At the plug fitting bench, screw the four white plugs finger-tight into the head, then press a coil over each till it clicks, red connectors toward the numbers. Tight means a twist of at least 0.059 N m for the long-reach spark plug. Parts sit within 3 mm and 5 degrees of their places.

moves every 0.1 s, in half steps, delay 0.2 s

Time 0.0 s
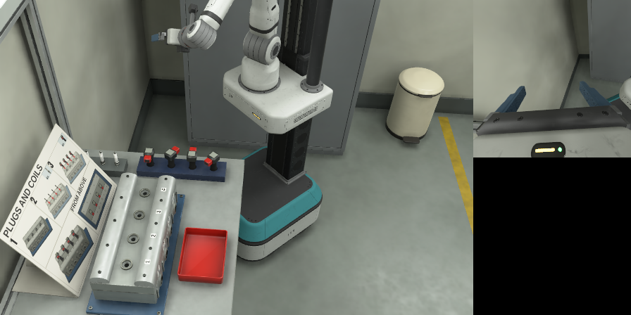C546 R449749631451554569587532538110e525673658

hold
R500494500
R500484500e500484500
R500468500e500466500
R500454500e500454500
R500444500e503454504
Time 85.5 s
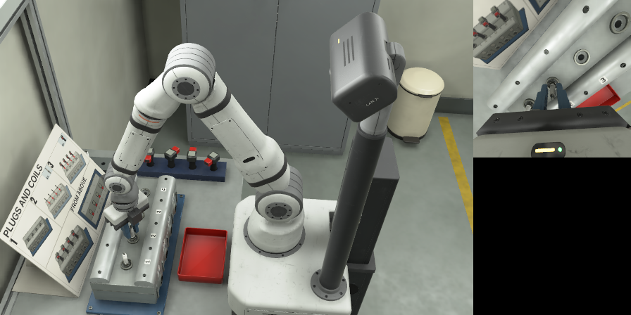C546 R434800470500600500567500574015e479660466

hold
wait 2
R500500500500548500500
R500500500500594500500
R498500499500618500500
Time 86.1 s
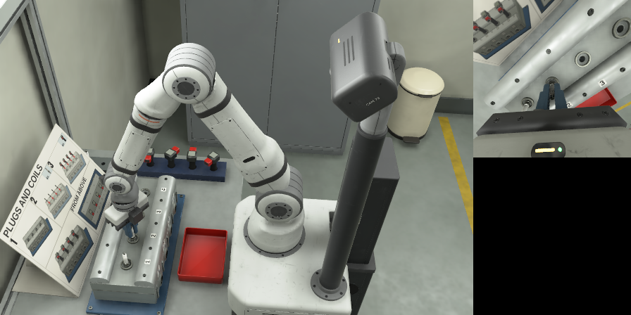C546 R434800470500600500564500576009e479660466

R498500499500620500500
R498500499500620500500
R498500499500620500500
R496500498500620500500
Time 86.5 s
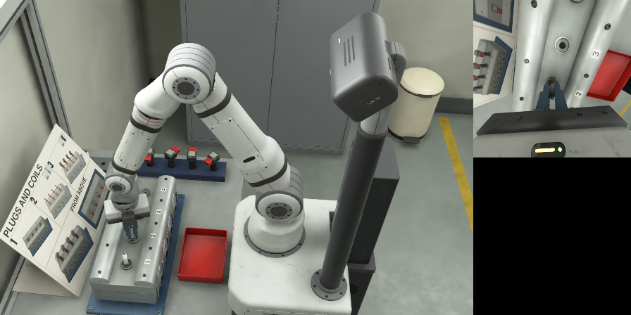C546 R434800470501600500599499515009e479660466

R496500498500620500500
R496500498500620500500
R496500498499620502500
R496500498499620502500
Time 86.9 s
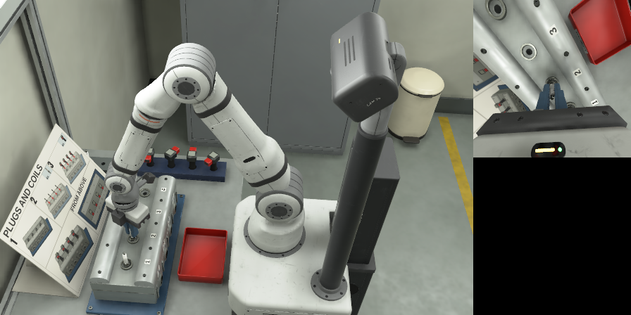C546 R435800470501600500578499437009e479660466

R496500500499620502500
R496500500500620500500
R496500500499620502500
R496500500499620502500
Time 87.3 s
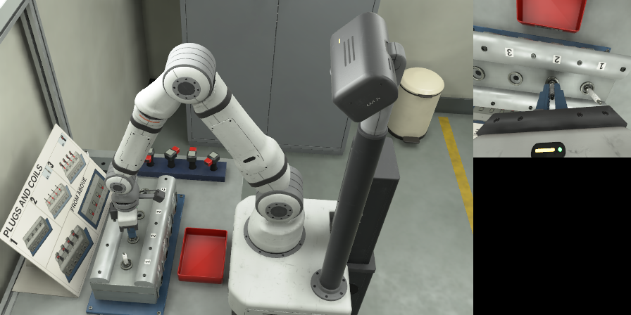C546 R435800470501600500505500400009e479660466

R495500502499620502500
R495500502499620502500
R495500502499620502500
R496500503499620502500
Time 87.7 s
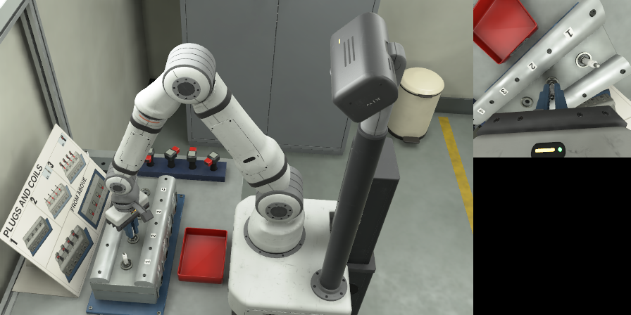C546 R435801469501600500430500429009e479660466

R496500503499620502500
R496500503499620502500
R496500503499620502500
R498500504499620502500
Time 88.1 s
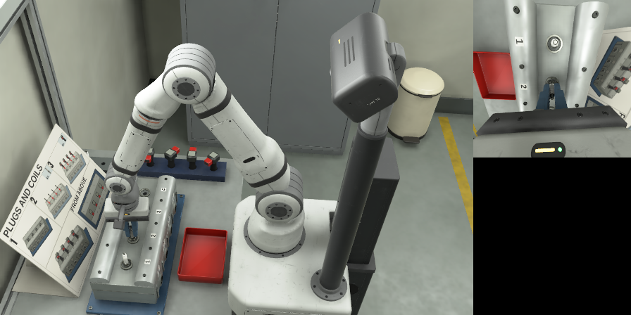C546 R434801469500600500400500504009e479660466

R499500502500620500500
R499500502500620500500
R499500502502612501515
R499500502502572501508
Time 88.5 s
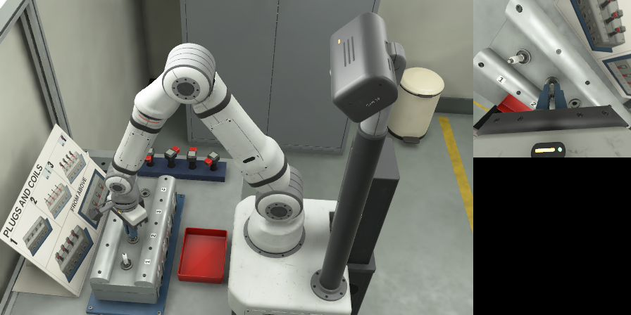C546 R434801469500600500436500577009e479660466

R499500502500522500500
R500500500500458500500
R500500500500410500500
R500500500500386500500
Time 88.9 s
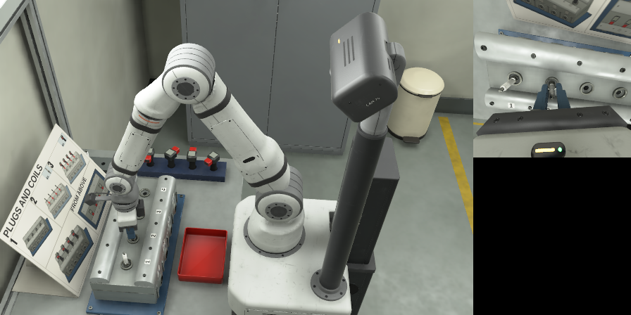C546 R434801470500600500482500598017e479660466

R500500500500380500500
R500500500500380500500
R501498498500380500500
R500498500500382500500
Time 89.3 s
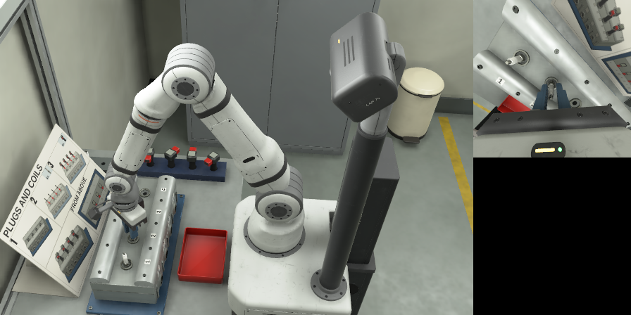C546 R434801470500600500423500564017e479660466

R500500500500382500500
R500500500500380500500
R500500500500380500500
R502500501502380501500
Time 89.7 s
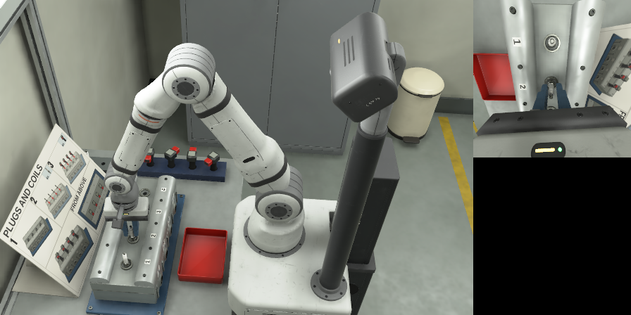C546 R434801470500600500401500486017e479660466

R502500501502382501500
R500500500500380500500
R500500500500380500500
R500500500501380498500
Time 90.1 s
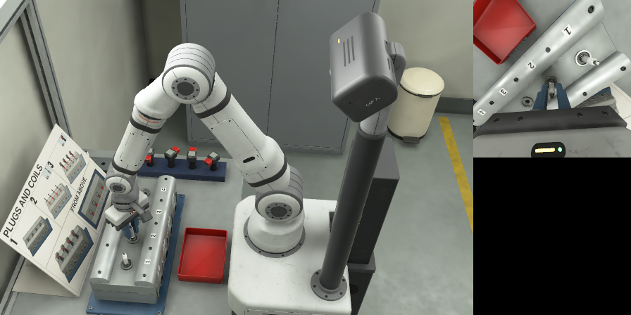C546 R434801470500600500444500417017e479660466

R500498500503382499500
R500498500500382500500
R500500500500380500500
R502500501500380500500
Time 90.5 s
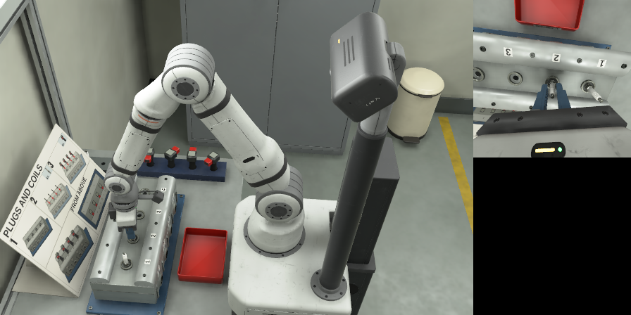C546 R434801470501600500523500403017e479661466

R500500500502380501500
R500500500500382500500
R500500500500382500500
R500500500500382500500
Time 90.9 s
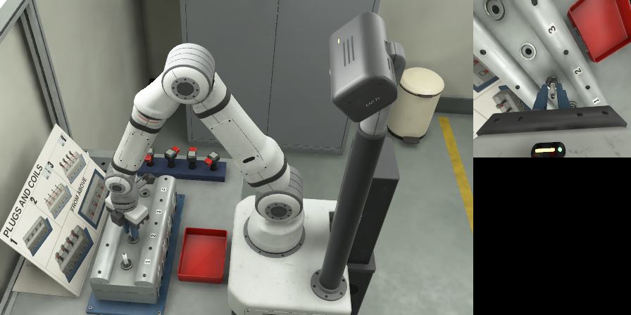C546 R434801470500600500588500452017e479660466

R500500500502380501500
R500498500502380501500
R500498500500388500483
R500500500500426500500
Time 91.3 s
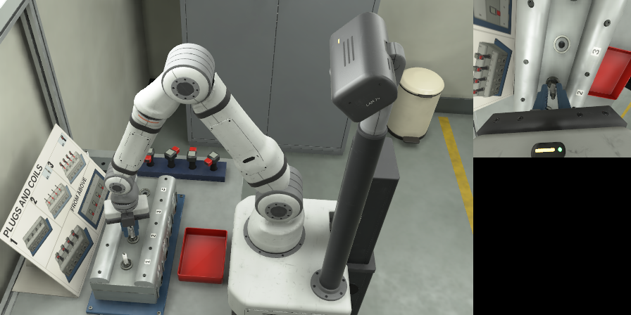C546 R434801470500600500595500532017e479660466

R500500500500468500500
hold
hold
hold
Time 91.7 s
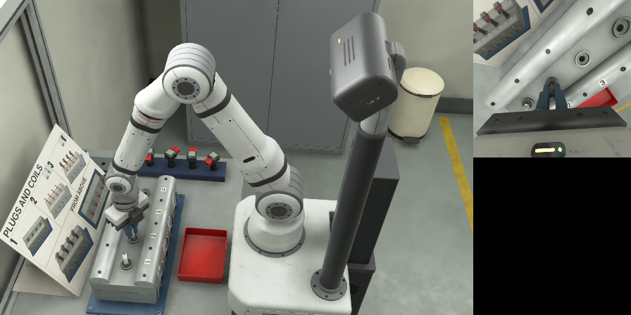C546 R434801470500600500565500576009e479660466

hold
R498500499500546500500
R500500500500592500500
R498500499500618500500
R498500499500622500500
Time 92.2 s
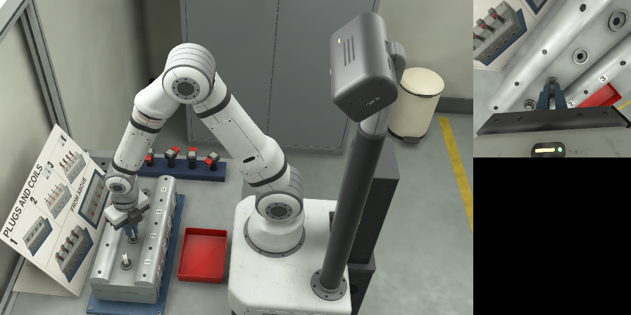C546 R434801470500600500578500563009e479660466

R498500499500622500500
R498500499500622500500
R496500498499620502500
R496500498499620502500
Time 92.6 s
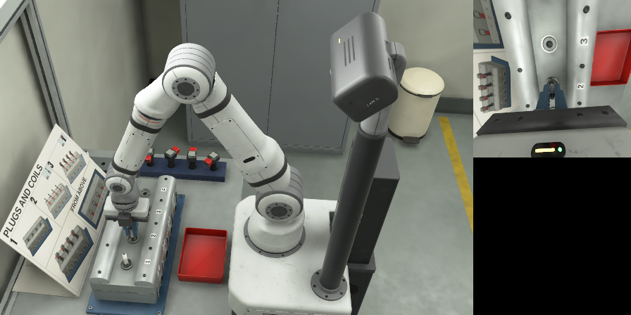C546 R434801470501600500599499485009e479660466

R496500498499622502500
R496500498499622502500
R496500498499622502500
R496500500499620502500
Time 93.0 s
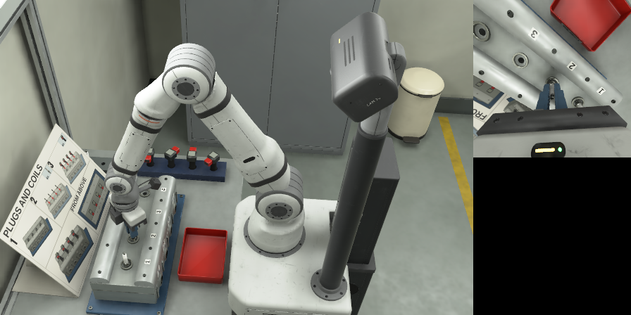C546 R435801470501600500555500416009e479660466

R496500500499620502500
R496500500499622502500
R496500500499622502500
R495500502499622502500
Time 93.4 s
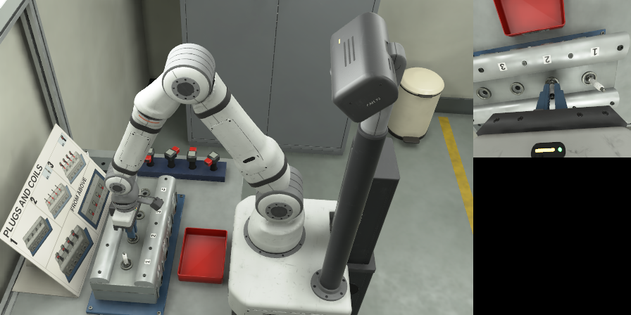C546 R435801470501600500476500403009e479660466

R495500502501622503500
R495500502501622503500
R496500503501620503500
R496500503499620502500
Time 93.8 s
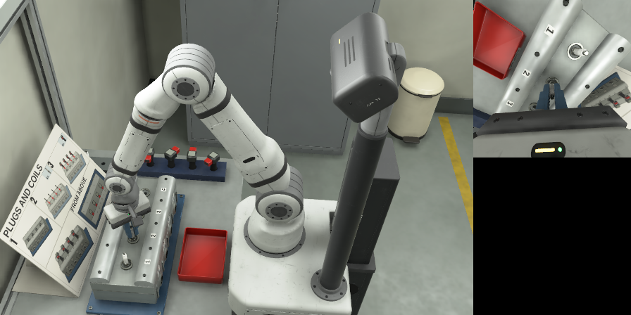C546 R435801469501600500411500453009e479661466

R496500503499620502500
R496500503502622501500
R498500504502622501500
R498500504499622502500
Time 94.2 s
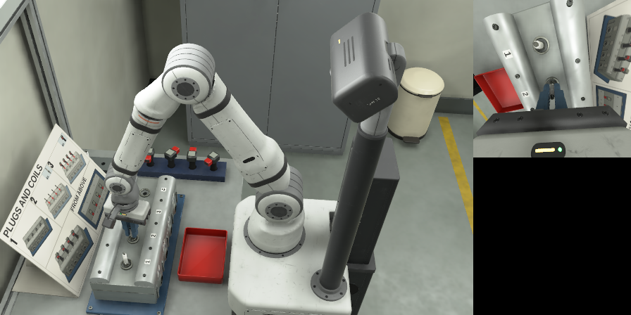C546 R434801469500600500406500534009e479660466

R499500502499622502500
R499500502502614501514
R499500502500574500508
R499500502499522502500
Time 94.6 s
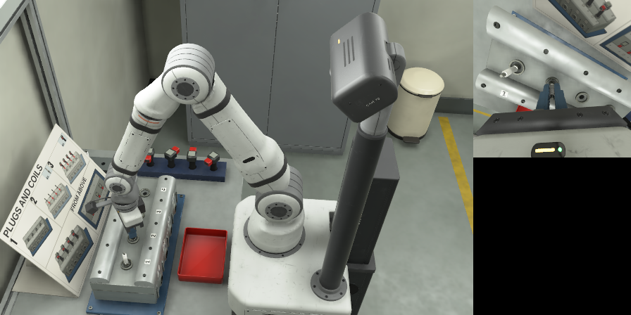C546 R434801470500600500462500593009e479660466

R500500500499458502500
R500500500502410501500
R500500500502386501500
R500500500500380500500
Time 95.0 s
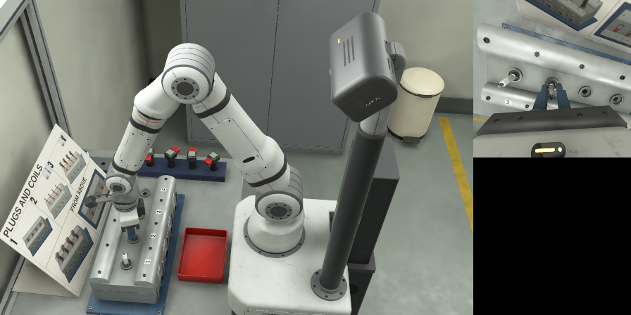C546 R434801470500600500455500589017e479661466

R500500500500380500500
R500500500500380500500
R500500500500380500500
R500500500501382498500
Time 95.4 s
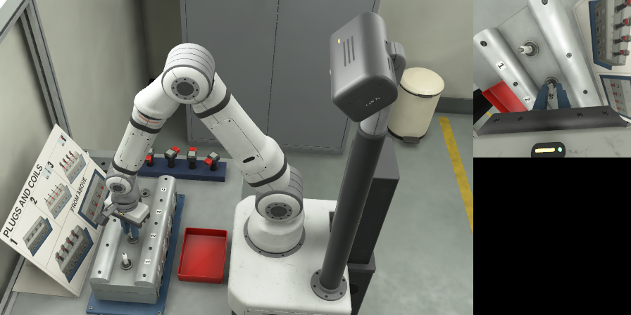C546 R434801470499600500407500537017e479661467

R500500500502382501500
R501500498502380501500
R503498499500380500500
R502498501501380498500
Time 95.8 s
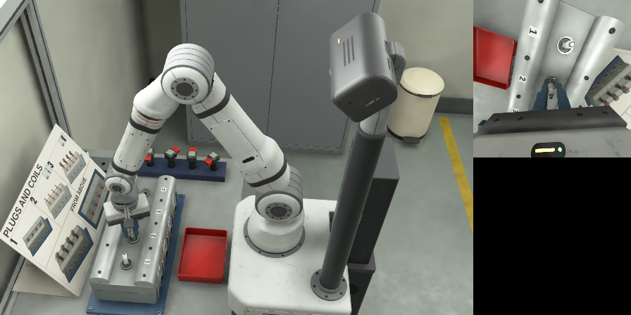C546 R434801470500600500410499456017e478661466

R499500502500382500500
R500500500500380500500
R500500500500380500500
R500500500502380501500
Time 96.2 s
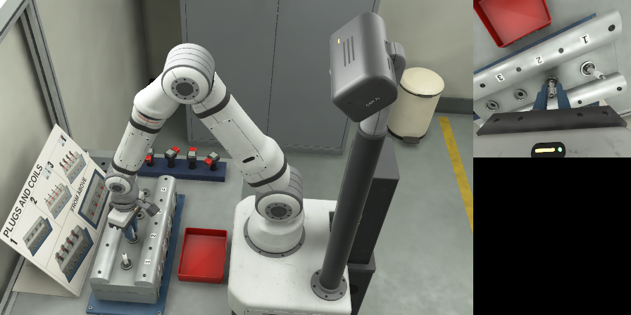C546 R434801470500600499472499404017e479661467

R500500500502382501500
R500500500503382499500
R500498500501380498500
R500500500500380500500
